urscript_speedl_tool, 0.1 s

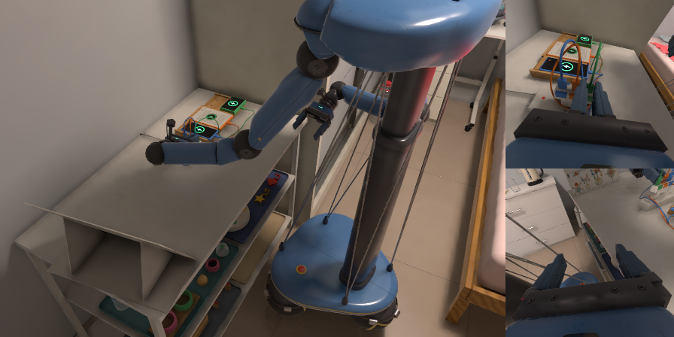R 198 943 1274, -63 41 -66, -72 0 69, 92. L -238 946 1235, 44 35 83, 89 -1 -46, 15. Base. Camera 1054, -1 67 75, 100 1 0

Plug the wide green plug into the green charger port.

speedl(in_tool([-0.007, -0.002, 0.004, 0.00, 0.00, 0.00]), a=5) # right
rq_move(5) # right
speedl(in_tool([0.000, 0.000, 0.000, 0.00, 0.00, 0.00]), a=5) # left
rq_move(255) # left
set_base([0.000, 0.000, 0.00])
